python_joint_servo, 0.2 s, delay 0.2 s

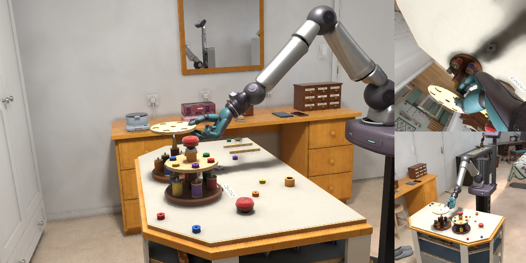R joints 11 40 14 92 -140 12 -51, 759 -27 177, 100 1 6, 6 -9 -99, 1, tips 15 38 124, 23 55 125, 7 54 125, -10 43 56, -22 42 51. Torso joints 663. Base. Camera 972 1120 432, -19 -96 -23, -98 21 -5
arm.servo_j([0.192, 0.700, 0.249, 1.611, -2.452, 0.201, -0.892])
arm.gripper.move(0.001)
arm.move_thumb(0.015, 0.038, 0.124)
arm.move_index(0.023, 0.055, 0.125)
arm.move_middle(0.007, 0.054, 0.125)
arm.move_ring(-0.010, 0.043, 0.056)
arm.move_little(-0.022, 0.042, 0.051)
torso.move(0.663)
base.move(0.000, 0.000, 0.000)

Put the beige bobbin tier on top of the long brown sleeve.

arm.servo_j([0.279, 0.786, 0.365, 1.620, -2.566, 0.289, -0.855])
arm.gripper.move(0.000)
arm.move_thumb(0.013, 0.052, 0.118)
arm.move_index(0.022, 0.050, 0.123)
arm.move_middle(0.005, 0.044, 0.120)
arm.move_little(-0.022, 0.042, 0.050)
